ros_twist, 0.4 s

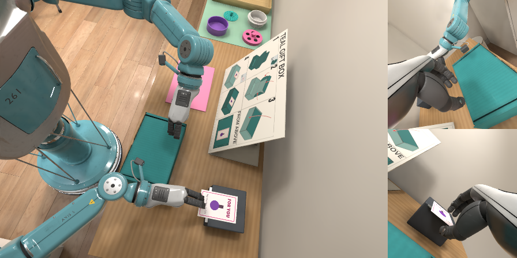R 686 -176 93, 67 2 -74, 74 2 67, 35, tips 15 22 125, 21 72 125, 4 72 126. L 584 15 154, 0 -7 -100, -4 100 -7, 34, tips 15 -22 124, 21 -71 125, 4 -72 125. Base. Camera 631 -239 691, 1 43 -90, 97 21 12

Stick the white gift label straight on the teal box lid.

right_twist: {linear: {x: 0.050, y: 0.001, z: -0.019}, angular: {x: 0.00, y: 0.00, z: 0.00}}
right_gripper: {position: 0.023}
right_thumb: {thumb_x: 0.000, thumb_y: 0.018, thumb_z: 0.000}
right_index: {index_x: 0.000, index_y: -0.010, index_z: 0.003}
right_middle: {middle_x: 0.000, middle_y: -0.016, middle_z: 0.000}
left_twist: {linear: {x: 0.000, y: -0.001, z: 0.000}, angular: {x: 0.00, y: 0.00, z: 0.00}}
left_gripper: {position: 0.034}
left_thumb: {thumb_x: 0.000, thumb_y: 0.000, thumb_z: 0.000}
left_index: {index_x: 0.000, index_y: 0.000, index_z: 0.000}
left_middle: {middle_x: 0.000, middle_y: 0.000, middle_z: 0.000}
cmd_vel: {linear: {x: 0.000, y: 0.000}, angular: {z: 0.000}}
